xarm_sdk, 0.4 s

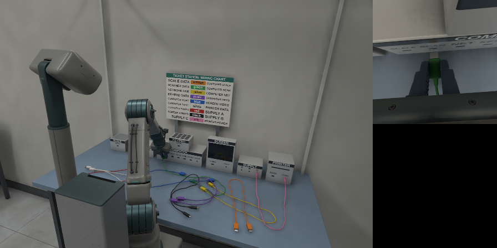R 630 164 49, 48 0 -88, 1 -100 1, 16. Base. Camera -502 -355 701, 89 30 -33, 33 -94 3
arm.set_servo_cartesian([630.0, 164.1, 49.4, 179.6, -28.9, 0.7])
arm.set_gripper_position(123)
base.move(0.0, 0.0, 0.0)

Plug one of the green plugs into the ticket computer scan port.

arm.set_servo_cartesian([651.4, 164.5, 49.5, 179.8, -28.6, 0.2])
arm.set_gripper_position(0)
base.move(-0.1, 0.0, 0.0)
